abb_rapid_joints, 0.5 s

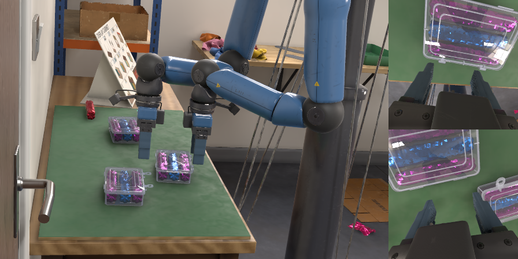R joints -33 6 95 6 -96 -140, 411 30 73, 2 13 -99, 10 99 13, 66. L joints -41 -16 118 1 -101 36, 269 46 74, 0 -1 -100, -10 -100 1, 66. Torso joints 765. Base. Camera 591 1504 639, -20 -93 -32, -98 17 10
T_ROB_R: MoveAbsJ [-33.5,6.0,94.7,5.7,-95.7,-140.0], vmax, fine, tool0;
T_ROB_R: g_MoveTo 65.7;
T_ROB_L: MoveAbsJ [-41.0,-16.2,117.7,0.8,-101.1,35.6], vmax, fine, tool0;
T_ROB_L: g_MoveTo 65.8;
Set_torso [764.5];
Set_base [0.0,0.0,0.0];

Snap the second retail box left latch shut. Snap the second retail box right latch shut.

T_ROB_R: MoveAbsJ [-35.2,26.0,68.1,9.2,-86.7,-141.2], vmax, fine, tool0;
T_ROB_R: g_MoveTo 44.9;
T_ROB_L: MoveAbsJ [-12.4,-11.6,115.9,4.9,-103.6,10.4], vmax, fine, tool0;
Set_base [-0.2,-0.1,0.0];
